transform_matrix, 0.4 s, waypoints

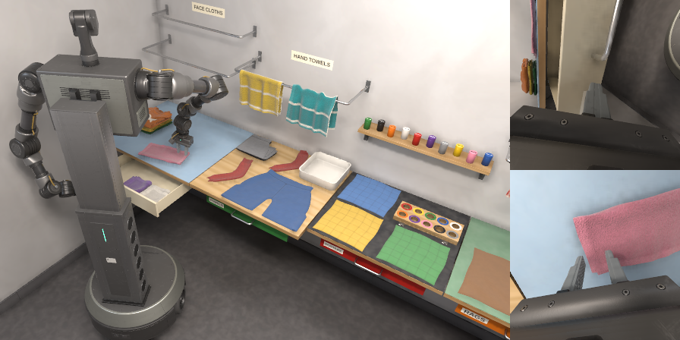R 437 -219 832, 12 11 -99, 26 96 14, 36. L 209 181 709, 71 -50 -50, -43 26 -86, 0. Base. Camera -1396 -762 2112, 80 6 -60, 9 -100 3
right matrix: -0.959 0.258 0.120 0.437 0.271 0.956 0.111 -0.219 -0.087 0.139 -0.986 0.832; gripper: 0.036
left matrix: -0.560 -0.432 0.706 0.209 -0.828 0.261 -0.497 0.181 0.030 -0.863 -0.504 0.709; gripper: 0.000
base: 0.000 0.000 0.000

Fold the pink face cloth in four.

right matrix: -0.958 0.260 0.121 0.436 0.273 0.955 0.112 -0.218 -0.087 0.140 -0.986 0.797; gripper: 0.040
left matrix: -0.561 -0.432 0.706 0.209 -0.827 0.261 -0.497 0.181 0.030 -0.863 -0.504 0.709; gripper: 0.001
